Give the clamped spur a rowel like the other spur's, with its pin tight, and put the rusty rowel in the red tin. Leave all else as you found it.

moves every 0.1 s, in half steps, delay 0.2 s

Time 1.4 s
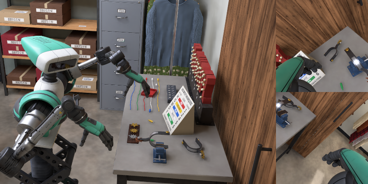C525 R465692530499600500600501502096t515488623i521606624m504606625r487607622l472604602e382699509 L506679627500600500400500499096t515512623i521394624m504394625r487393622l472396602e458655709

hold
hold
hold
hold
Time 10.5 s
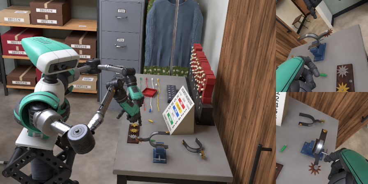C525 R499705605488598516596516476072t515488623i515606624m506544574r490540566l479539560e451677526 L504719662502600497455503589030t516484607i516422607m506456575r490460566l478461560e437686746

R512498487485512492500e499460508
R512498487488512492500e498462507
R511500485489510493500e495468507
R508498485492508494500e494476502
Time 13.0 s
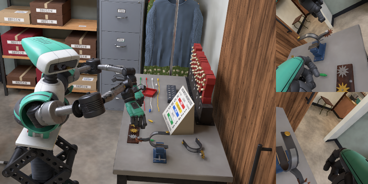C525 R510714603504600494553493416022t517521607i517573608m506544574r490540566l479539560e459654550 L504719662502600497455503589030t516484607i516422607m506456575r490460566l478461560e437686746

R499508498500500500500i500501501m500500501r500500501
Rt501512496i502487494m500500498r500500498l500500499
Rt500501500i500501500m500500499r500500499l500500501
R500502500t500500501i500501501
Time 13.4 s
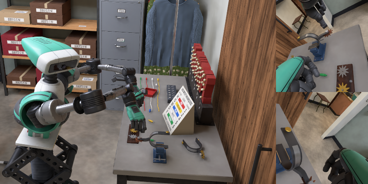C525 R510719603504600494550493414019t517523606i517570608m506543575r490540567l479540559e459653553 L504719662502600497455504589030t516484607i516422607m506456575r490460566l478461560e437686746

R500516500t500496502i499503503r500500501
R499532498t501503500i501494499m500500499r500500499l500500499
R499538498t500501500i500499500m500500501r500500501l500499500
R502534499t501508498i501494498m500500499r500500499l500500498
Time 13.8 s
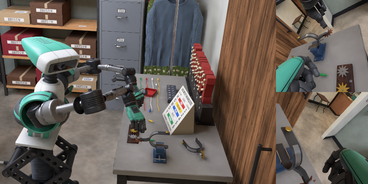C525 R510720603504600494550493414015t517526606i517567607m506543573r490540566l479539560e460653553 L504719662502600497455504589030t516484607i516422607m506456575r490460566l478461560e437686746

R502528499t500500501i499503501m500500501r500500501l501500500
R500520500t500499501
R500516500
R500514500l500500501
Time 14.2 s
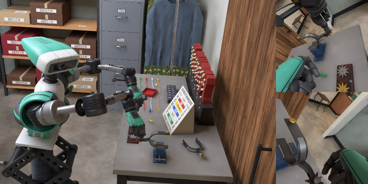C525 R510728603503600494550493414007t518531605i518562606m506543573r490540565l478539559e461657553 L504719662502600497455503589030t516484607i516422607m506456575r490460566l478461560e437686746

R500508500
hold
hold
Rt500505500i500495500
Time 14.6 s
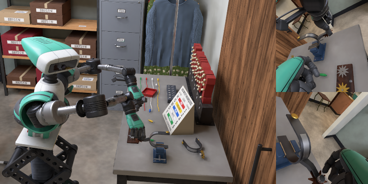C525 R510730603503600494550493414012t517528607i517566608m506543574r490540566l479539560e462658554 L504719662502600497455503589030t516484607i516422607m506456575r490460566l478461560e437686746

R499500498
Ri501495500
Rt500502500i501495500
Ri501495500
Rt500499500i500499500
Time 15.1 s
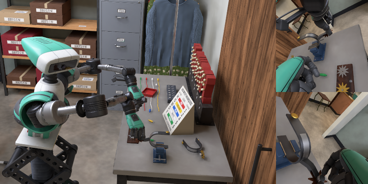C525 R510731603503600494550493414006t517532607i518562608m506543574r490540566l479539560e462658554 L504719662502600497455503589030t516484607i516422607m506456575r490460566l478461560e437686746

Rt501505496i501493495m500500499r500500498l500500499
Rt502514491i503485490m500500497r500500497l500500497
Rt503520488i505480486l501500497
Ri504481487m500500497r500500497
R500498500500476500500t503521488i505479487m500500497r500500497l501501498
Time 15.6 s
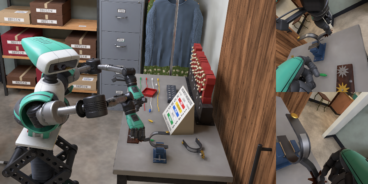C525 R510731602503600494550493414003t518533605i518559607m506543572r490540564l479539558e462658553 L504719662502600497455503589030t516484607i516422607m506456575r490460566l478461560e437686746

R502498499499432498500t502519489i504480488m500500497l501500498e473486447
R504500499499400498500t501516491i503483490m500500497r500500497l500500498
R504500499500388500500t500518489i504481487m500500497l500500498e446498407
R506502500498386501500t499519488m500500497r500500497l500500498
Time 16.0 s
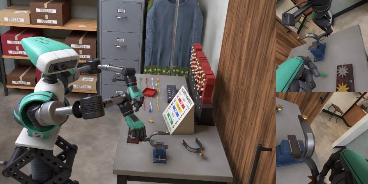C525 R510730602505600495574493433003t520534606i518559608m506543568r490540561l479540555e459657548 L504719662502600497455504589030t516484607i516422607m506456575r490460566l478461560e437687746

R506502500497386500500t500521486i504479484m500500497l500501498e436520407
R504502499499394498500i504479485m500501498r500501498l500501498
R503502500500406500500m500501498
R502502499500414500500l500501499
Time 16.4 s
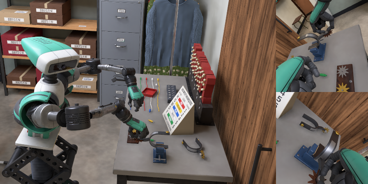C525 R511730603507600500599493509003t518533606i518559608m506543564r491540558l479540553e448658529 L504719662502600497454504589030t516484607i516422607m506456575r490460566l478461560e437687746

R503502500500420500500m500501499r499501499l500501499e480516477
R503502500500428500500
R503502500500432500500e506540492
R503502500500428500500r500502499e516568494 Le502500499
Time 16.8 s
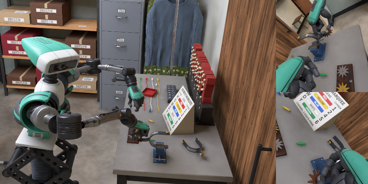C525 R511730603505600504576494564004t518534606i518559608m506545563r490541557l478542551e440663520 L504719662502600497454504589030t516484607i516422607m506456575r490460566l478461560e437687746

R503502500501420502500e528584505
R501502502501414502500
R500502503501404502500
R500502503500394500500
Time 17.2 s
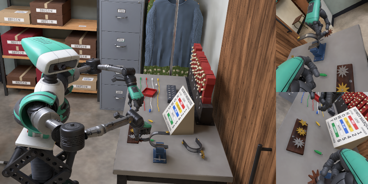C525 R512730603502600506524494597004t519534607i518559608m506545563r490543556l478542551e446678521 L504719662502600497454503589030t516484607i516422607m506456575r490460566l478461560e437687746

R498502504498388501500
R497502503498386501500
R497502503500386503500e566500614
R497502503500390503500
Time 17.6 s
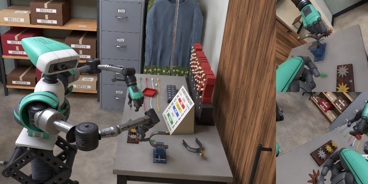C525 R512730604498600506458494591004t519534607i518559608m506545563r490543556l478542551e456682532 L504719662502600497454503589030t516484607i516422607m506456575r490460566l478461560e437687746

R497502503498420501500e533490588
R496502501497456503500
hold
R497502500498494501500
